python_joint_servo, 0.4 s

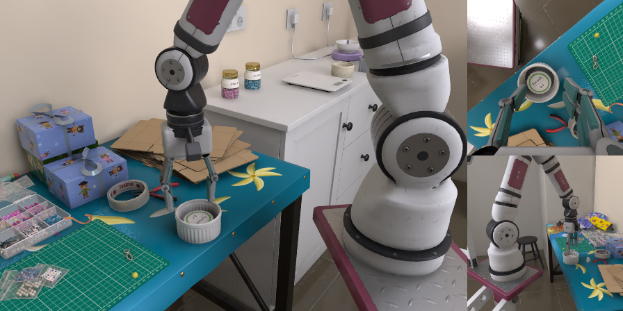R joints 19 17 -4 132 2 31 58, 668 -141 87, 0 0 -100, 99 13 0, 66. Torso joints 291. Camera 665 508 491, -11 -89 -44, -99 12 0
arm.servo_j([0.333, 0.305, -0.070, 2.299, 0.035, 0.540, 1.014])
arm.gripper.move(0.066)
torso.move(0.291)

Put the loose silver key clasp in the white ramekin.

arm.servo_j([0.266, 0.405, 0.023, 2.094, -0.023, 0.648, 1.052])
